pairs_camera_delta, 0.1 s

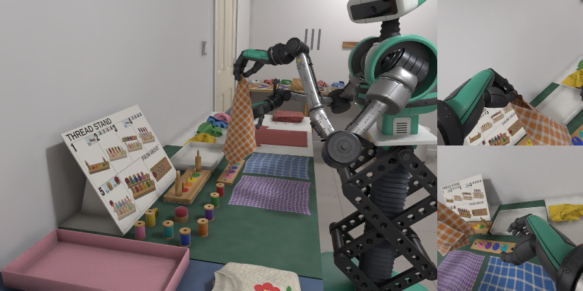R 127 -83 1416, -25 80 -54, -95 -9 30, 52, tips 15 14 124, 21 80 126, 4 81 126, -13 80 122, -28 83 109. L 78 -235 1177, -49 68 55, 67 69 -25, 0, tips 17 -46 124, 22 -56 127, 4 -46 125, -13 -47 122, -27 -49 109. Base. Camera 496, 1 -95 -30

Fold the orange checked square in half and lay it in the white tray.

R: grip=+1 thumb thumb_x=+0 thumb_y=+0 thumb_z=+0 index index_x=+0 index_y=+0 index_z=+0 middle middle_x=+0 middle_y=+0 middle_z=+0 ring ring_x=+0 ring_y=+0 ring_z=+0 little little_x=+0 little_y=+0 little_z=+0 | L: thumb thumb_x=-1 thumb_y=-15 thumb_z=-6 index index_x=-1 index_y=+13 index_z=-5 middle middle_x=+1 middle_y=+5 middle_z=-3 little little_x=+0 little_y=+0 little_z=+0 | base forward=+0 left=+0 turn_left=+0.0
